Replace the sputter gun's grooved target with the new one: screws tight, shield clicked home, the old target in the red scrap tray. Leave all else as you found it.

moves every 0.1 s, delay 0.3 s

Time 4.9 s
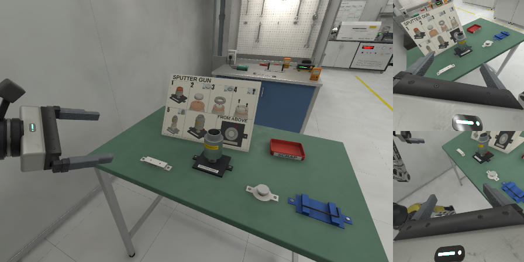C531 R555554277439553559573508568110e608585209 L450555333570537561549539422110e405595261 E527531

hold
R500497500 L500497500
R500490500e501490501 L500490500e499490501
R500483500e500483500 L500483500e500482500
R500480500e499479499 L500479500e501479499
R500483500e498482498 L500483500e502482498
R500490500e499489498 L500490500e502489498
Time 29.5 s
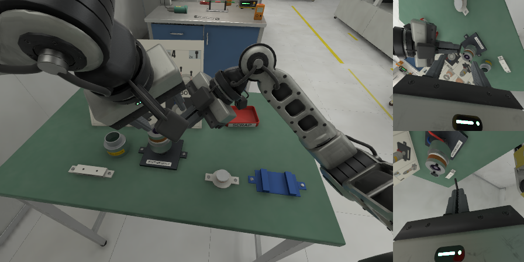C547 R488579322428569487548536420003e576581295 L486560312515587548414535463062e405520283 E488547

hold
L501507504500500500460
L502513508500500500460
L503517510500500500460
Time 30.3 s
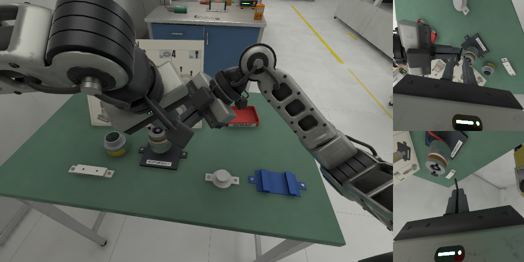C547 R488579322428569487548535420003e577581295 L487567316515587547414535464018e407524284 E488547

hold
L500500500501500500500
hold
hold
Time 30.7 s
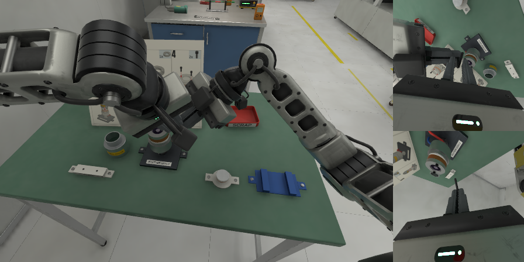C547 R488579322428569487548536420003e577581295 L488571319515587547414535463018e408527285 E488547

L500500500500500500482
hold
hold
hold
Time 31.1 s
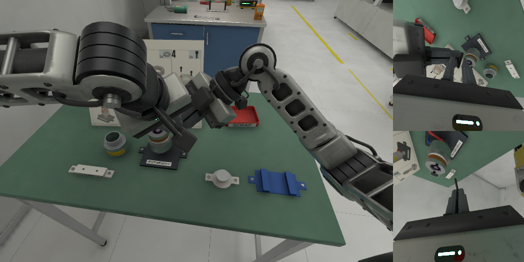C547 R488579322428569487548536420003e577581295 L488571319515586548414535464018e408527285 E488547

hold
hold
R501500500500500500521
hold
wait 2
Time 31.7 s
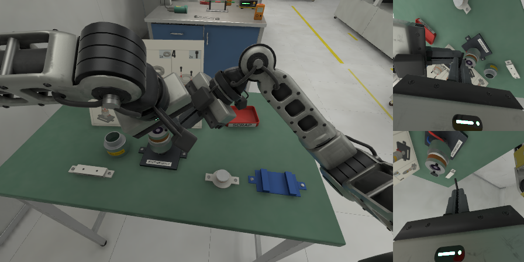C547 R488579322428569487548535420003e576581295 L488571319516586548414536464004e407527285 E488547

R505495501
R514486503
R524480504502498498500
R531479505507493496500
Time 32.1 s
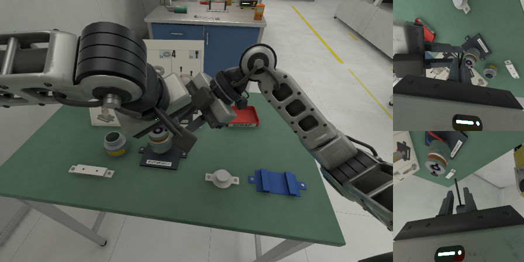C547 R488578322428569487548535420024e577581295 L488572319515586548414535464004e408527285 E488547

R531487506512487494500e512484507 L497500507495502502500
R526499505517481491500e508487506 L492501518488506506500
R520508504519479489500e510485506 L487501528481510509500
R516510504518481490500e515481505 L484501533478512510500
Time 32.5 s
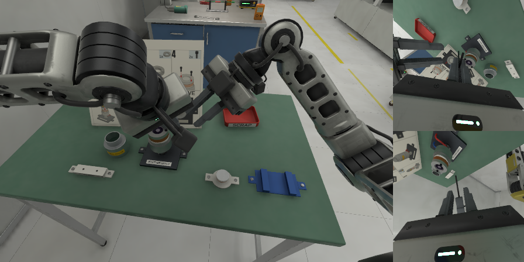C547 R497571324431571487553538424024e582576297 L488571319515586548414535464004e408527285 E488547

R516509504517483491500 L483500534477512510500
R517508504519481490500 L486504528481510509500
R518509504521479489500e515483501 L489509521486508507500
R519510505521478488500e518481499 L493509512492505505500
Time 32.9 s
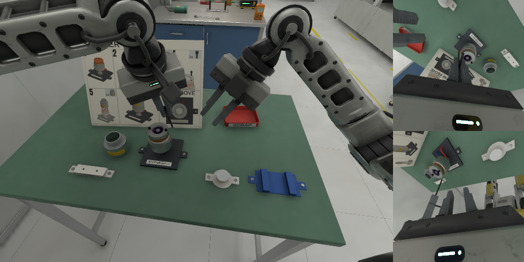C547 R508573326446584491578545457024e587569299 L482572331508598519405513470004e412525288 E488547

R520509506521477488500 L497504505
R519509506522477489500
R519509506522477489500
R519508507522478488500
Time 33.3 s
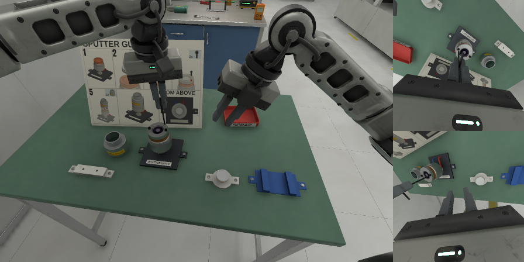C547 R515577328462593504593538497024e593562299 L478575339500600499402500479004e423526292 E488547

R518508507521478488500
R514506505518481490500
R510504504513486493500
R506502502508492496500
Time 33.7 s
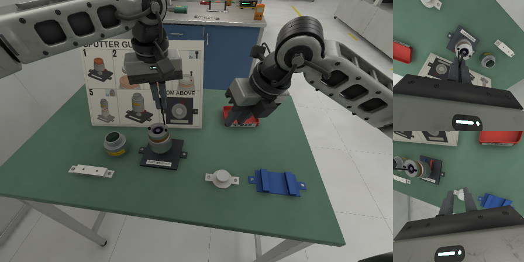C547 R524581331474593524591516538024e599559296 L478575339500600500402500479004e424526292 E488547

hold
hold
hold
L500504500500511500500
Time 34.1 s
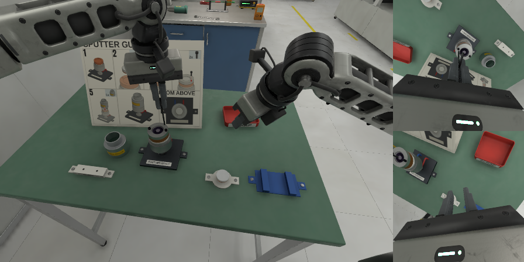C547 R528583332477591536583499555024e605557292 L478575339500600500402500479004e424526292 E488547

L500507499501522500500
L500509499501526500500
L501510499500524500500
L501509500500515500500
